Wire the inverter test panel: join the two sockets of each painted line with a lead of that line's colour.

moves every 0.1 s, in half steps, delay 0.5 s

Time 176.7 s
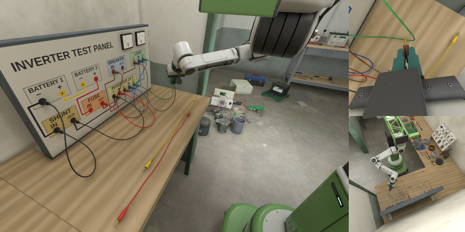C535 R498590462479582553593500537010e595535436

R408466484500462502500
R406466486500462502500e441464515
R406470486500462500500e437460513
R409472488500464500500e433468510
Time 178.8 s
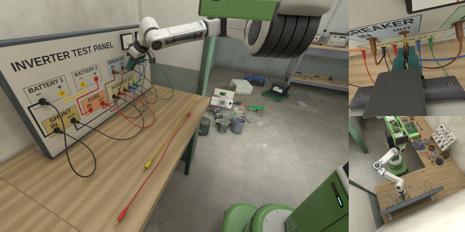C535 R444572454447582523540500592010e560516445

R485498507
R485498507502502504500
R483498508503502506500
R483498508503500506500
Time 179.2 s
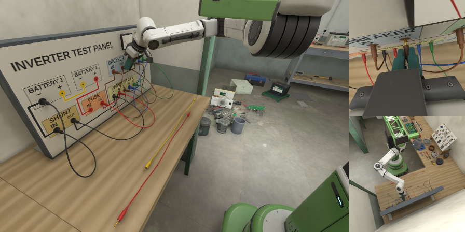C535 R441572456448582523540500592010e557516445

hold
R489498507
hold
hold
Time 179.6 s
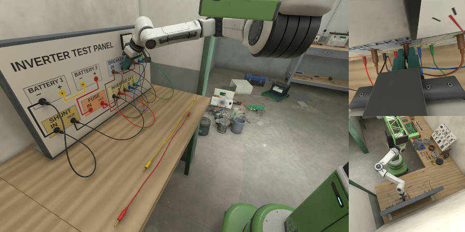C535 R439572457447582523541500591010e555517445

hold
R494498503502500502500
R500500500500500500514
R502500500
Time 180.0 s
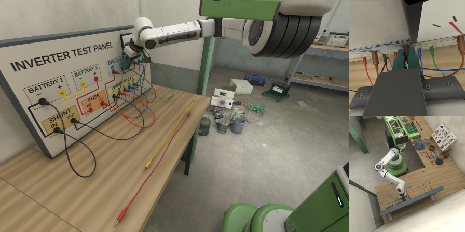C535 R438572457447582523540500591010e555517445

hold
hold
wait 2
R502496498
R510482495e510482501
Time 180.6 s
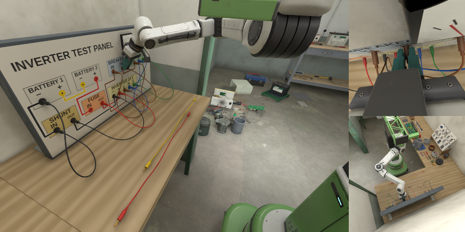C535 R438572457448582523540500591019e555517445

R521466486e516470505
R527458464500492500500
R526462434500484498500
R522474410500478500500
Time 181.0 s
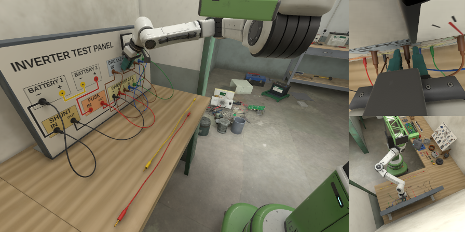C535 R439572457447582523540500591024e555517445

R515496392500476500500e510498501
R508512387500474500500e498504500
R506520385500474500500e488510501
R506530387498472498500
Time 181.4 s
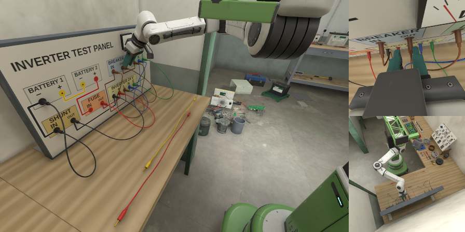C535 R443564449446582520535500593024e560511445

R506530387500472500500
R506538387500470500500
R507540389500470500500e470532497
R507542391498470500500e467534495
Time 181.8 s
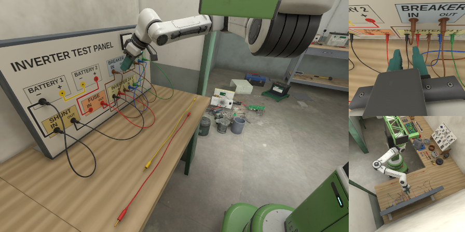C535 R446566426443582510518500598024e561512445

R509544393498470500500e465536493
R511546395500468500500
R513546395500468500500
R515548394500468500500
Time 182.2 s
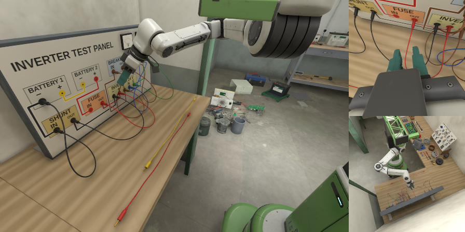C535 R447573402443582498496500600024e555519445

R515548394500468500500
R517548394500468500500e450538480
R519548396500466500500
R521548396500466500500
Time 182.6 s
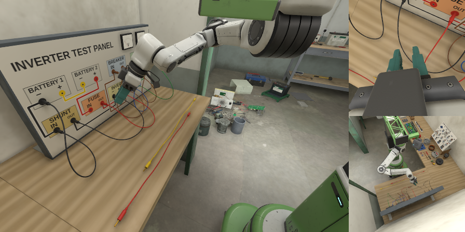C535 R449583379445582485474500597024e547527443

R521546396498466500500
R525546395500466500500
R527548397500466500500
R527548397500466500500e438530457
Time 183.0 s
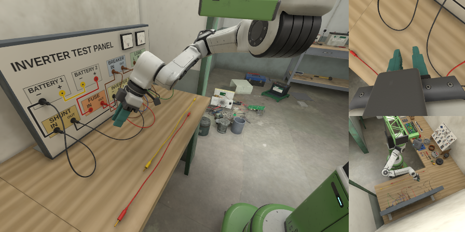C535 R453594357450582473452500588024e537536438

R528546399500466498500
R530546399500466500500
R532544401498466500500
R529540417500470500500
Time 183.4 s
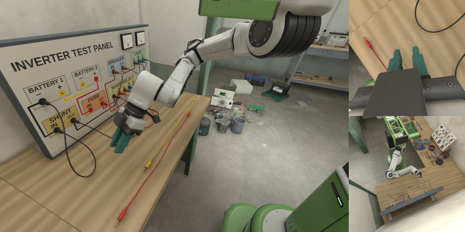C535 R458604335458582461431500573024e525545431

R523532436500476500500
R514526457500484500500
R510520473498490500500
R505510490
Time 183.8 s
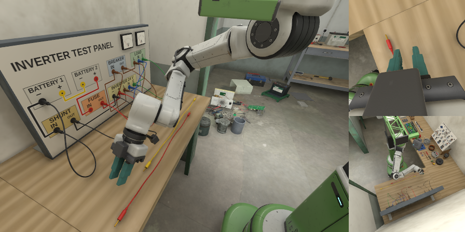C535 R464614313469582451415500553024e512552420

R502502498500498500500
hold
R500498500
R500502500500500500494
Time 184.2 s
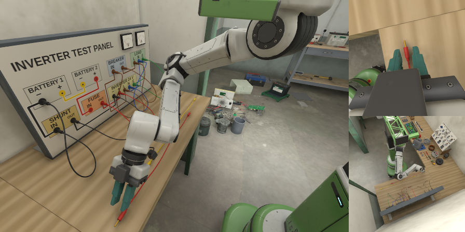C535 R468620303476582448409500542024e507555413

R502518502
R502534502500498500500
R500536502
R500528502
R502520502
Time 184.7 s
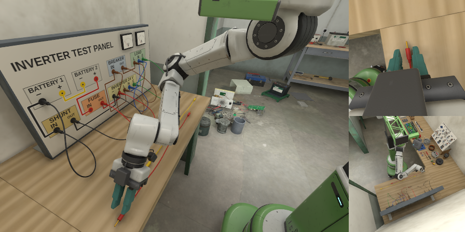C535 R468620303477582447409500541024e506555413

R500512500e498502496
hold
R500502500
R502500500
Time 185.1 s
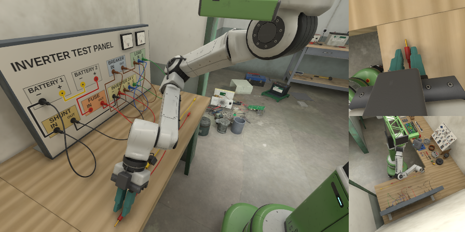C535 R468627303477582447408500540018e508558412

R500500500500500500482
R500498500
hold
hold
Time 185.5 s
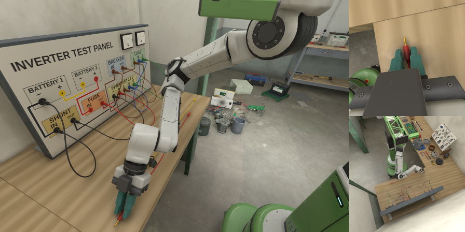C535 R468629303477582447408500540018e508559412

hold
hold
hold
hold
R500484500
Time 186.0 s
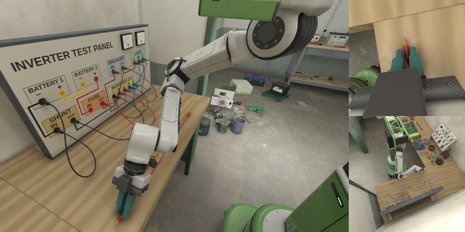C535 R468629303477582447408500540011e508559412

R500468504500502500500
R492452527500514500500
R484444554500528500500
R480440574500536500500
R475442584500538500500
R471442589500540500500e550476546
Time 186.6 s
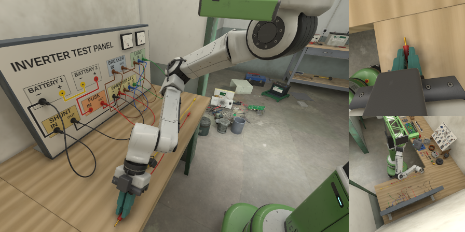C535 R468627303477582447408500540010e508557413

R469444589502540500500
R467444589502540500500
R465446589500540500500
R461448590500540500500
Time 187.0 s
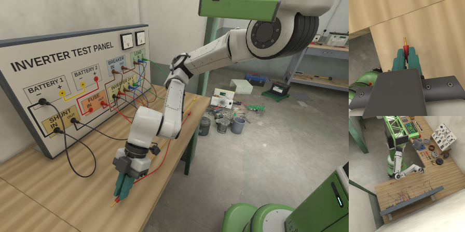C535 R465615315467582453419500558010e518554422

R459452588500540500500
R459456588500540500500e520476518
R457462588500540500500
R453468588502540500500
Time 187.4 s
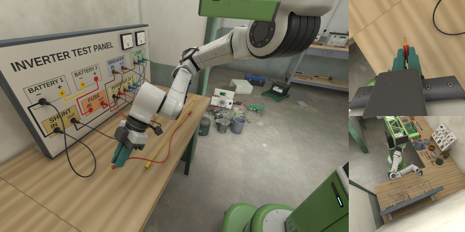C535 R458603334455582465439500579010e527549430

R453474588502540500500
R451484588500540500500e502494502
R449496587500540502500e498500498
R447508583502540502500e489508493
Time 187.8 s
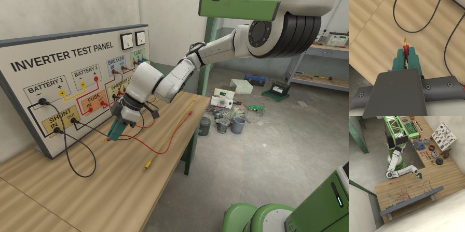C535 R450593353447582479465500593010e532545434

R447520581502540500500e483516487
R445534579500540500500e478524482
R446544573500538500500e476528478
R452544554500532500500e472528474
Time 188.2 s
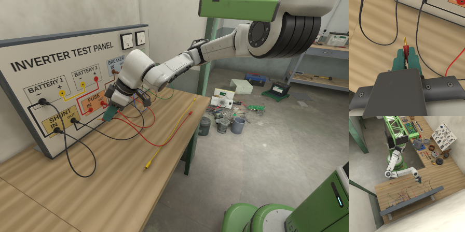C535 R439589372443582496493500600010e533543435

R461540537502526502500e472524474
R472530522502520502500
R481520512500512500500
R490510505500506500500
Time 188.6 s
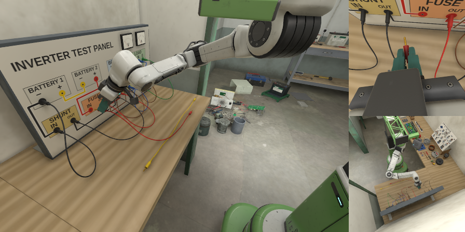C535 R428595389445582513522500597010e528548431

hold
hold
hold
R494498503
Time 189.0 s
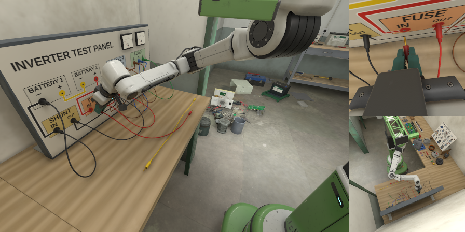C535 R420602397448582523539499592010e524552427

R486496505
R482496506
R482498506
R483500508
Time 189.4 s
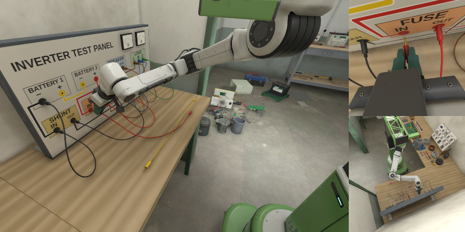C535 R419603397448582524541499591010e523552426

R483500508500498502500
R483498508
R485498507500500504500
R481496508503500506500
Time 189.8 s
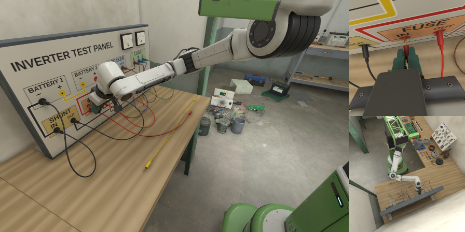C535 R416603398448582524541499591010e521551426

R481496508
R486496505
hold
hold
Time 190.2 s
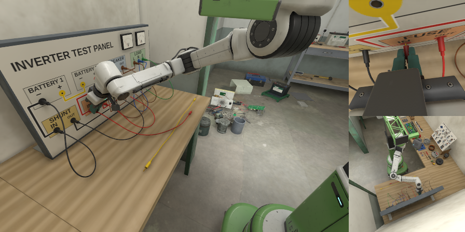C535 R414603399448582523540500591010e520551425

R494496503500500504500
R498498500500500502514e500494504
R500498500
hold
hold
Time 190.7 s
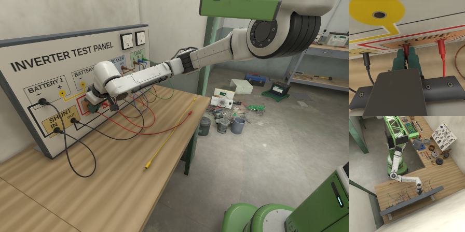C535 R413603400448582524540499591010e519551425

R500498500500500500500
hold
R502496498
R512484495
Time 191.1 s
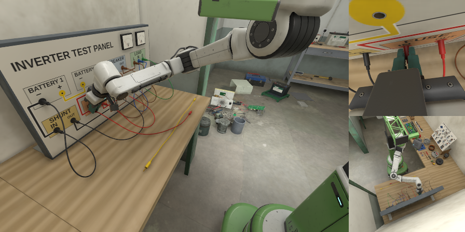C535 R413603400448582524540499591013e519550425

R523466492
R538444493500508500500
R550432500500518500500e516480519
R565430514500528500500e526482522
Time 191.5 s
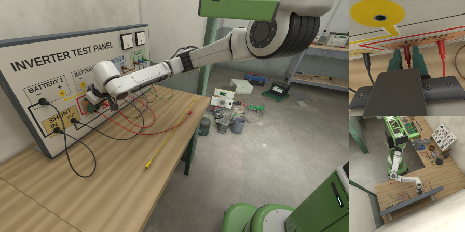C535 R413603400448582524540499591024e519550425

R581438531500534500500e540488525
R594454544500534500500e554496525
R599472552500534500500e564506523
R603490553500536500500e572516518
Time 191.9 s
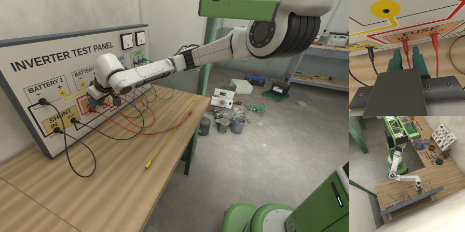C535 R420592398449582527546499589024e522548428

R603502553500536498500e575520514
R605514551500534498500e583524509
R605522551500532500500e587526503
R604528547500532500500e590528498
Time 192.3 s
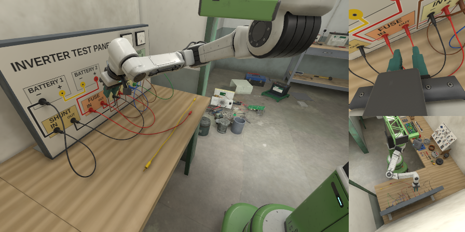C535 R439582407456582538565500576024e533547434

R602532545500532498500e588526495
R602536543500532498500e587524489
R600540542500532500500e589524482
R600544540500534500500e588522478
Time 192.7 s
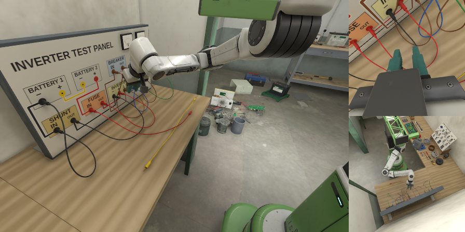C535 R461584417467582547582500558024e551552435

R599546536500534500500e586520473
R599548534500536498500e582520469
R599550532500536498500e577518465
R595552530500536500500e573518462
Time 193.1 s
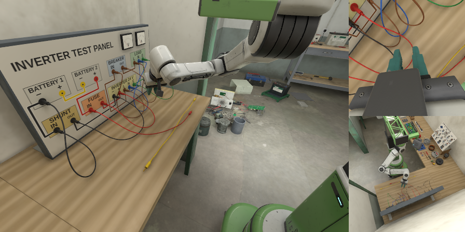C535 R482592427478582553593500537024e570557433

R591552528500538500500e565518460
R584550523500538500500e551520460
R576548520500538498500e541522462
R564544517500538498500e525526464
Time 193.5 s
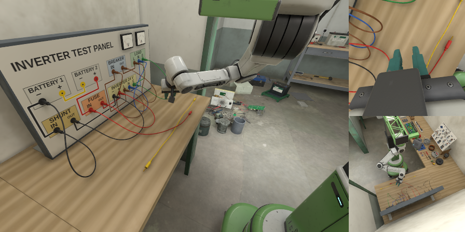C535 R503602434493582557599500512024e588561427

R551538514500538500500e513526469
R537530507500532500500
R522520504500526500500
R508512501500518500500
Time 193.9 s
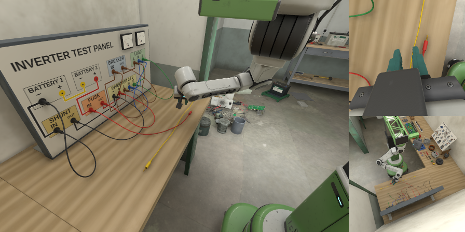C535 R521613439508582557599500485024e600565418

R502508502500512500500
R500502500500506500500
R500500500
hold
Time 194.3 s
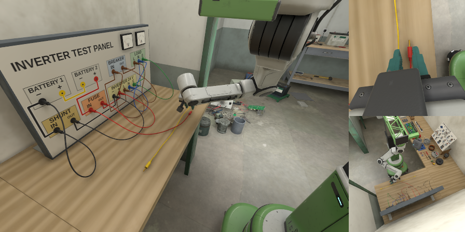C535 R529620441521582553592500462024e601570413

hold
hold
R500516500500500500494
R500534500
